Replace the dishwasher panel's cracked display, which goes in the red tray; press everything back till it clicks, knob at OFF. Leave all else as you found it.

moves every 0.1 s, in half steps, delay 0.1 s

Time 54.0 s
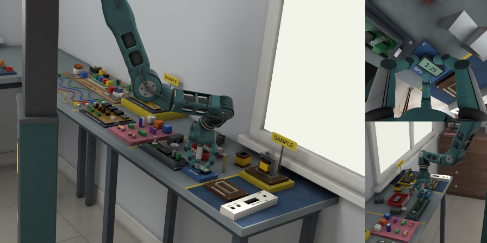C521 R536704687500600500577500437036t500473651i523513651m478513651e487630665

R500498500
R502486500t500508497i488493495
R498470504502500498500
R482456518506502490500
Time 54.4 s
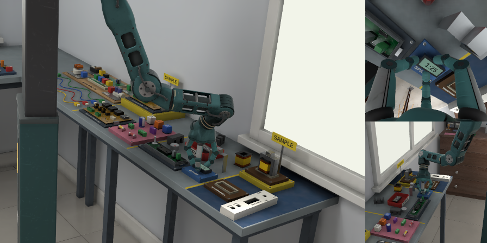C521 R537702687500600500577500437035t500474651i523513652m479512651e487630665

R458448536512502484500
R436454556516502478500
R420468572516504476500
R414484580
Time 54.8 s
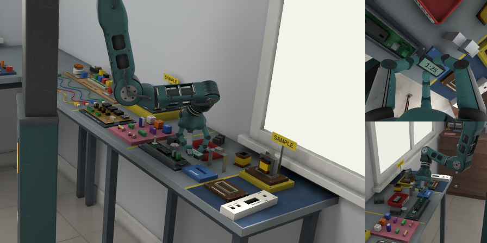C521 R527692696513599508576496435035t500474651i523513652m479512651e472634664

R416496582502504502500
R422508584492504516500
R430514578486502524500
R444518564486502522500
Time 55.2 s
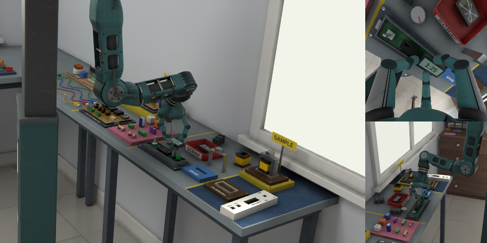C521 R510692713511599506574496433035t500474651i523513652m479512651e460636663

R460518544490502518500
R478512522
R492504506500500504500i487493494m510496496
Rm510496496
